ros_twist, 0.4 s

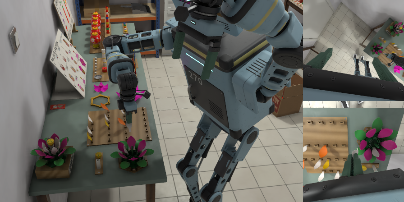R 396 -145 162, 1 0 -100, 19 98 0, 4. L 445 318 688, 21 0 -98, 0 -100 0, 110. Base. Camera 898 867 1084, -42 -69 -59, -85 52 0

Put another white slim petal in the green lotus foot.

right_twist: {linear: {x: 0.015, y: 0.141, z: -0.071}, angular: {x: 0.00, y: 0.02, z: -1.60}}
right_gripper: {position: 0.000}
left_twist: {linear: {x: 0.000, y: 0.000, z: 0.000}, angular: {x: 0.00, y: 0.00, z: 0.00}}
left_gripper: {position: 0.110}
cmd_vel: {linear: {x: 0.000, y: 0.000}, angular: {z: 0.000}}
